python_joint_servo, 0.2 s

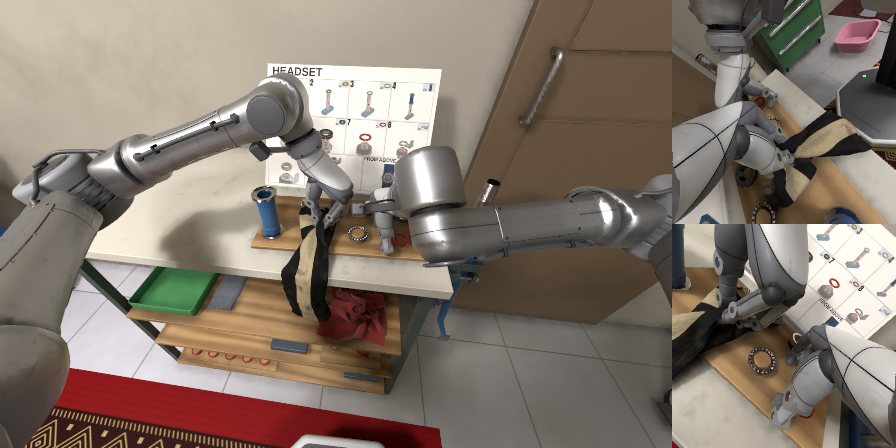R joints 75 49 -69 140 50 -95 94, 524 -48 13, 1 1 -100, 98 17 1, 30, tips 14 18 122, 16 83 124, 7 47 80, -11 44 71. L joints 73 49 -47 119 102 -86 -15, 522 71 45, 2 22 -98, 17 96 22, 0, tips 18 -46 134, 27 -55 136, 5 -54 136, -11 -52 132. Torso joints 483. Base. Head 5 42. Camera 136 7 392, 74 7 -67, 9 -100 0
right.servo_j([1.315, 0.848, -1.199, 2.441, 0.868, -1.650, 1.634])
right.gripper.move(0.030)
right.move_thumb(0.014, 0.018, 0.122)
right.move_index(0.016, 0.083, 0.124)
right.move_middle(0.007, 0.047, 0.080)
right.move_ring(-0.011, 0.044, 0.071)
left.servo_j([1.268, 0.847, -0.821, 2.077, 1.786, -1.500, -0.259])
left.gripper.move(0.000)
left.move_thumb(0.018, -0.046, 0.134)
left.move_index(0.027, -0.055, 0.136)
left.move_middle(0.005, -0.054, 0.136)
left.move_ring(-0.011, -0.052, 0.132)
torso.move(0.483)
base.move(0.000, 0.000, 0.000)
head.move(0.088, 0.732)

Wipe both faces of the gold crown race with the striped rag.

right.servo_j([1.306, 0.844, -1.210, 2.437, 0.858, -1.649, 1.633])
right.gripper.move(0.029)
right.move_thumb(0.014, 0.020, 0.124)
right.move_index(0.016, 0.084, 0.125)
right.move_middle(0.007, 0.047, 0.079)
left.servo_j([1.257, 0.853, -0.817, 2.077, 1.786, -1.493, -0.271])
left.move_thumb(0.022, -0.079, 0.117)
left.move_index(0.019, -0.033, 0.125)
left.move_middle(0.005, -0.042, 0.130)
left.move_ring(-0.011, -0.053, 0.132)
